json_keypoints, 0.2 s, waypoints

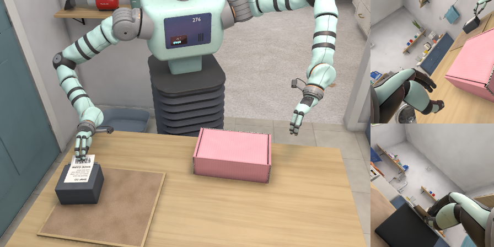R 450 -456 95, 80 -18 -57, 55 -12 82, 0, tips 13 34 104, 18 43 105, 3 44 105. L 563 247 151, 21 -22 -95, -66 68 -31, 30, tips 13 -18 104, 18 -61 105, 3 -61 105. Base. Camera 1314 -254 843, -78 14 -61, 21 98 -5
{"right": {"points": [353.2, -435.1, 162.5, 444.3, -455.2, 86.3, 455.3, -457.6, 102.8], "thumb": [13.2, 34.0, 104.0], "index": [18.2, 43.3, 105.0], "middle": [3.2, 43.7, 104.7]}, "left": {"points": [537.5, 273.7, 265.5, 546.7, 264.3, 143.7, 579.8, 230.2, 159.0], "thumb": [12.8, -18.3, 104.1], "index": [17.7, -60.8, 105.0], "middle": [3.4, -60.9, 105.0]}, "base": [0.0, 0.0, 0.000]}

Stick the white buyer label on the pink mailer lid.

{"right": {"points": [352.8, -434.9, 161.7, 444.0, -455.0, 85.7, 455.0, -457.4, 102.2], "thumb": [13.9, 43.1, 100.7], "index": [17.3, 36.5, 102.2], "middle": [3.6, 40.1, 102.8]}, "left": {"points": [537.7, 273.7, 265.2, 546.8, 264.4, 143.3, 580.0, 230.2, 158.7], "thumb": [13.1, -18.5, 104.2], "index": [17.7, -61.0, 105.0], "middle": [3.4, -61.1, 105.1]}, "base": [0.0, -0.1, 0.000]}
